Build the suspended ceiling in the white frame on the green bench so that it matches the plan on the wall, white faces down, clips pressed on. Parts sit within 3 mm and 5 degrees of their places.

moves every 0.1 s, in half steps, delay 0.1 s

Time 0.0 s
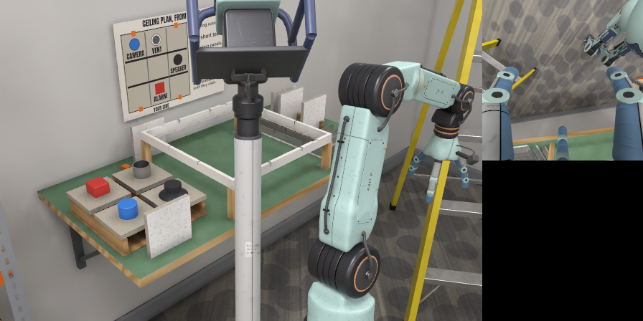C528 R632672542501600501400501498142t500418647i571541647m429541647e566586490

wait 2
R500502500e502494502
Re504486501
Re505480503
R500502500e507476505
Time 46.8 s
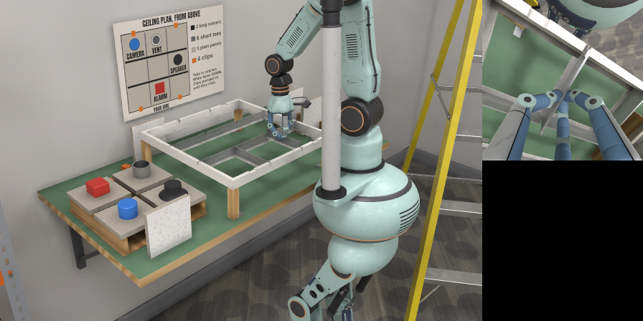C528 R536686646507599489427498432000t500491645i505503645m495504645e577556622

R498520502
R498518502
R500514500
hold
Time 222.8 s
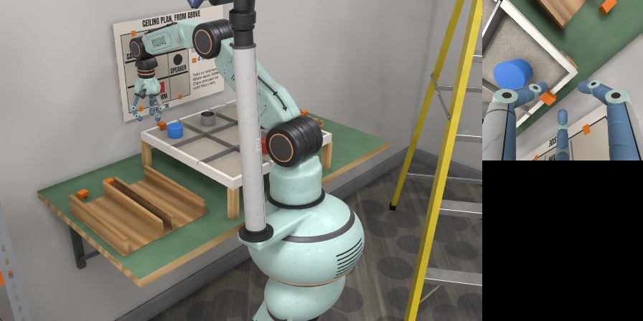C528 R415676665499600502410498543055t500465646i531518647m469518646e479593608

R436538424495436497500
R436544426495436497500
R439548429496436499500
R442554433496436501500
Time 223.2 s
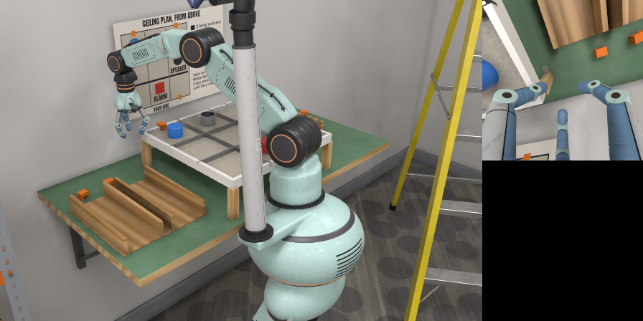C528 R401684648502600500400502495055t500465646i531518647m469518646e470599603

R444558435496436501500
R446560434496438499500
R449560440496442501500
R459556452496452501500
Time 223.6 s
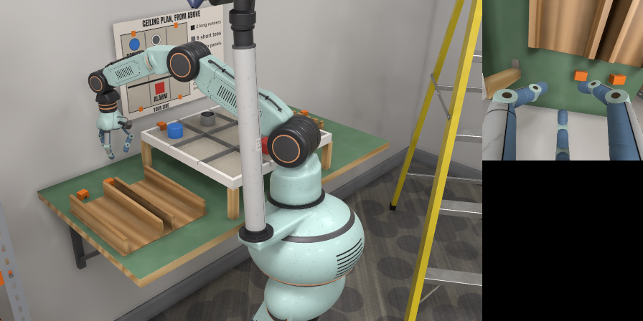C528 R390697633503600498414502450055t500465646i531518647m469518646e461609598

R471552464496466501500
R484544478498480500500
R494532491
R500518498500498502500
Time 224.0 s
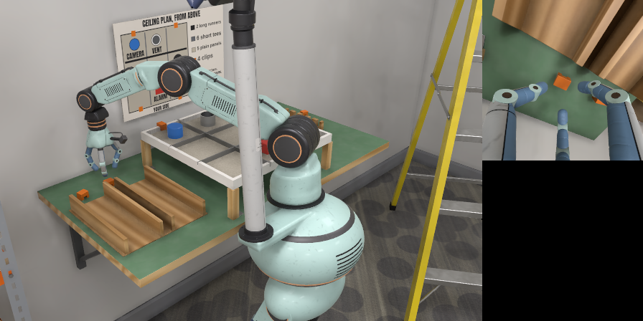C528 R384708627504600497427501431055t500465646i531518647m469518646e457616596

hold
R500500500
hold
hold
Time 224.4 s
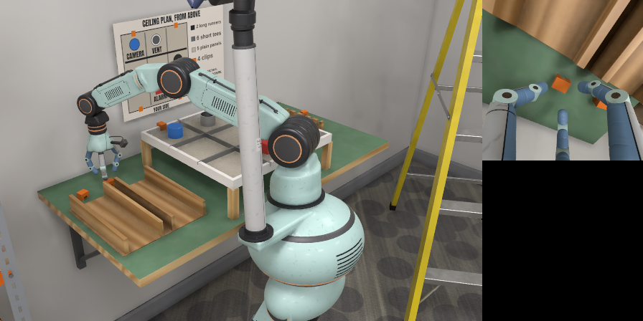C528 R384709626503600497427500431055t500465646i531518647m469518646e457616596

R502508498500496500500
R505518495498494500500
R505526495
R504528497
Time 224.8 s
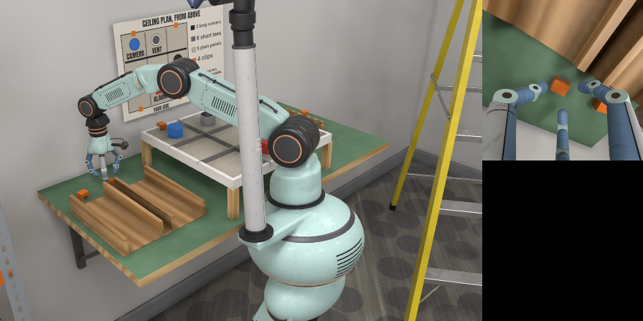C528 R385712626503600496429500429055t500465646i531518647m469518646e457616596

R500524498
R500516498
R500510498
hold
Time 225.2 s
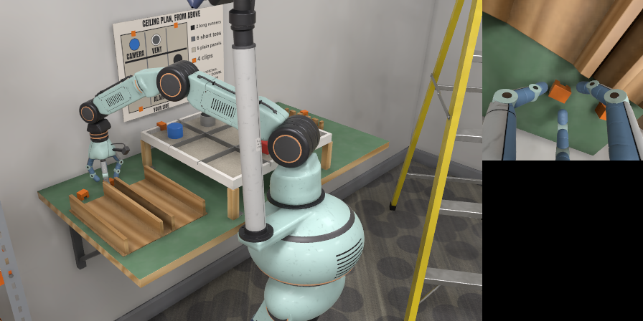C528 R385716626503600496429499429053t500465646i529516646m469518646e456618597

hold
hold
Rt500509500i500501500m508495502
Ri495498500m511494500
Ri491496502m512493499
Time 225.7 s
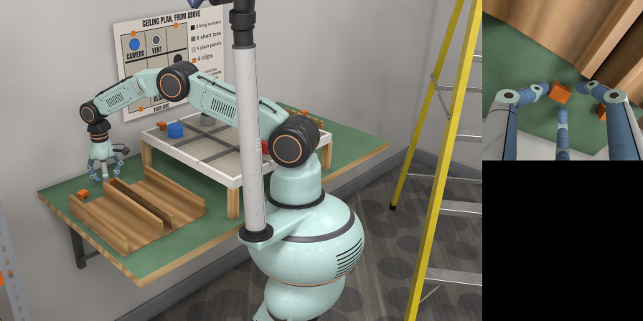C528 R385716626503600496429499429047t500470647i529516646m473516648e456618597

Rt500502500m514492497
Rm513492497
Rm513492496
Ri496498500m513493495
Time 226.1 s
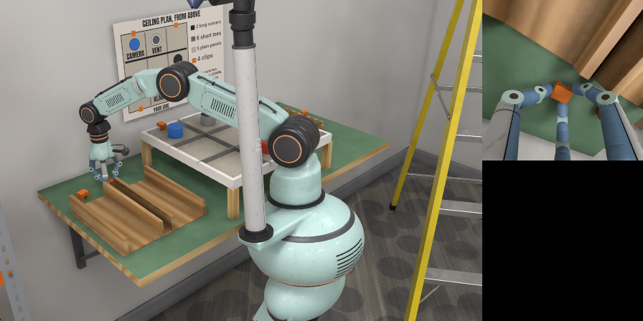C528 R385716625503600496429500429029t500473647i523512649m487507646e456618597

Ri494498500m514494495
Rt500502500i491497500m511495496
Rt500504499i490497499m510496496
Rt500505499m509497496
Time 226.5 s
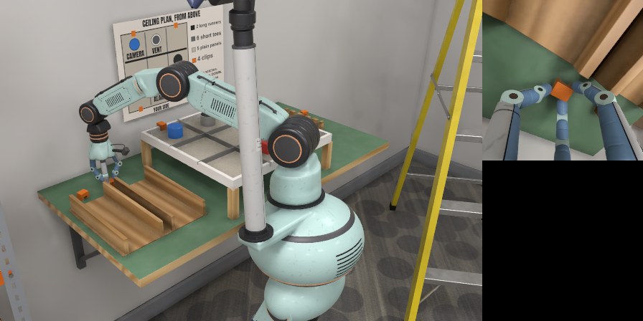C528 R385716625503600496429499429028t500472647i524511651m489505646e456618597

Rt500506498
R502498500
R502478502
R505456503502502500500
R523436504502506500500
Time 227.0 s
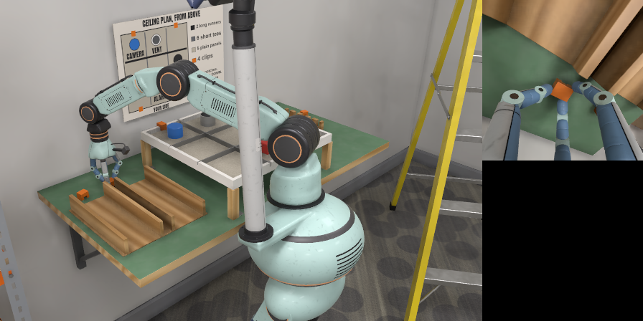C528 R385713626503600496429500430028t500473647i525512652m490506646e457615596

R545428502500512500500
R568422504500516500500
R584426506500520500500
R592430506500524500500
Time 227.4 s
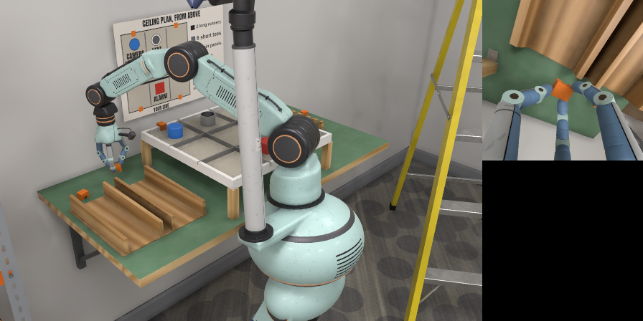C528 R394699626502600497424500435028t500473647i525512652m490506646e465600596

R597434507500524500500
R601438507500524498500
R596446505500524498500
R560468504
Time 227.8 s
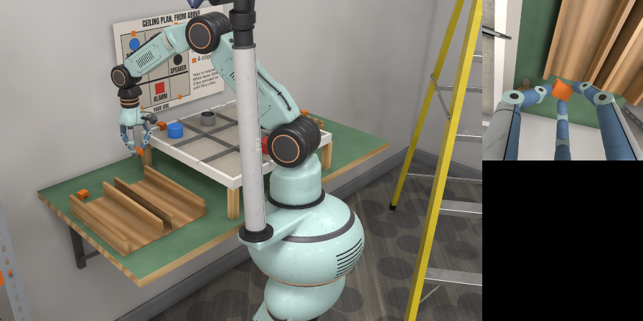C528 R415685628501600497414499450028t500473647i525512652m490506646e481581593

R523488502500506498500
hold
hold
R545486504500510498500
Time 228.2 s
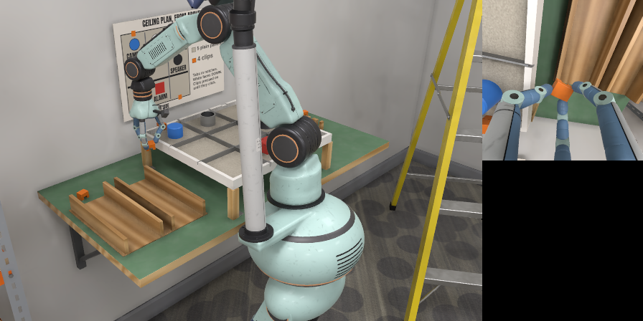C528 R422681629501600497410499456028t500473647i525512652m490506646e487576592

R593472510500522500500
R614474513498528502500
R618486514498528500500
R614492515500528498500
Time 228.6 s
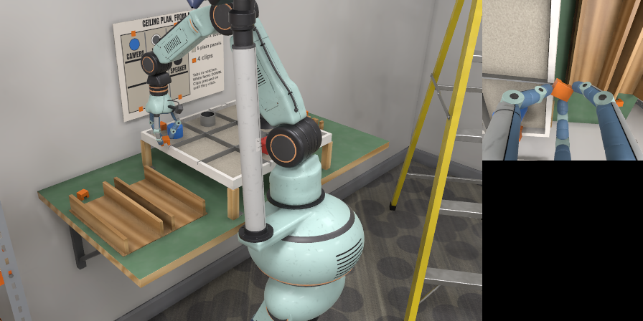C528 R439677631499600497405498468028t500473647i525512652m490506646e499568590

R614492515500530498500
R616492514500530500500
R618490514500530500500
R614490513500528498500
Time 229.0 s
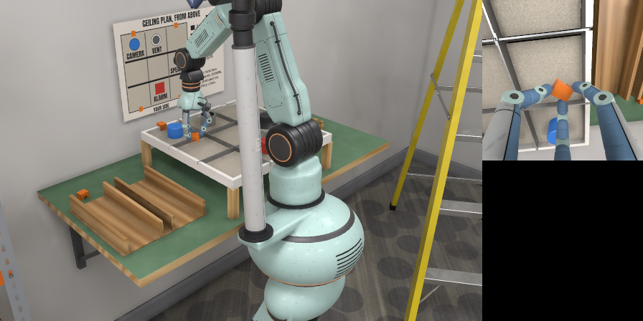C528 R467675635498600497400497492028t500473647i525512652m490506646e516560584

R614490515500530498500
R616490514500530498500
R618490514500530498500
R614492513500530498500
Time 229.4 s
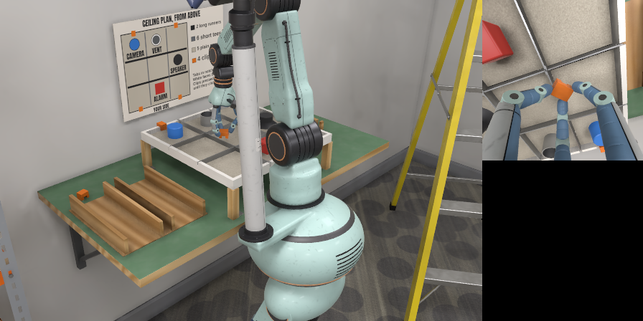C528 R492673638497600497401497515028t500473647i525512652m490506646e525557577

R614494511500530498500
R615494510500532498500
R616496512500532498500
R615498510500530498500
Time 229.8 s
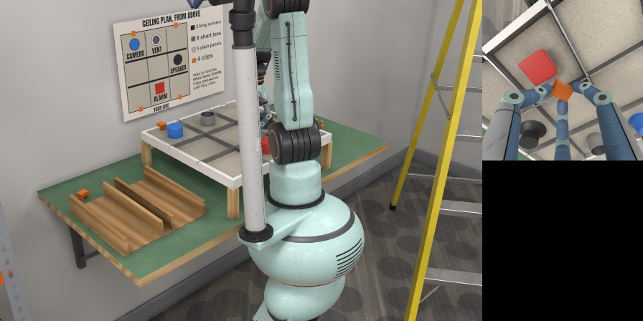C528 R517671641495600497407497537028t500473647i525512652m490506646e530556574

R615500510500530498500
R615502510500530498500
R615504510500530498500
R609508509500528498500
